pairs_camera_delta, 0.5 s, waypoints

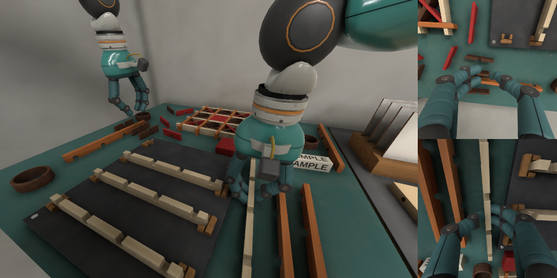R 77 97 265, -4 86 51, -96 -18 22, 3, tips 0 -10 144, 12 10 146, -12 10 146. L -217 -89 429, 2 83 56, -40 52 -75, 20, tips 0 19 145, 12 -18 147, -12 -18 147. Base. Head 10 30. Camera 1059, 0 -87 -50

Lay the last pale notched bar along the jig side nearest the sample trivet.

R: position x=-22 y=-47 z=-4 rotation rx=-0.4 ry=-12.8 rz=-7.3 grip=-3 thumb thumb_x=+0 thumb_y=+30 thumb_z=-19 index index_x=+0 index_y=-25 index_z=-13 middle middle_x=+0 middle_y=-25 middle_z=-13 | L: position x=+0 y=+0 z=+0 grip=+1 thumb thumb_x=+0 thumb_y=+0 thumb_z=-1 index index_x=+0 index_y=+0 index_z=+0 middle middle_x=+0 middle_y=+0 middle_z=+0 | base forward=+0 left=+0 turn_left=+0.0
